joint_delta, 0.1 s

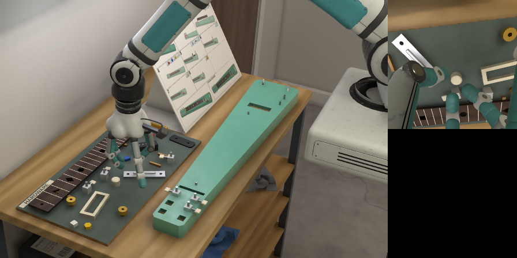R joints -20 48 95 1 36 -11, 592 195 92, 1 2 -100, 87 49 1, 26, tips 0 -21 146, 111 -36 130, 12 17 146, -12 17 147, -112 -36 129. Torso joints 811. Base. Camera -56 1243 976, 35 -77 -54, -90 -44 4

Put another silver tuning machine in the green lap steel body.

R513554394492556317501t500500500i501500499m500500500r500500500l500500500
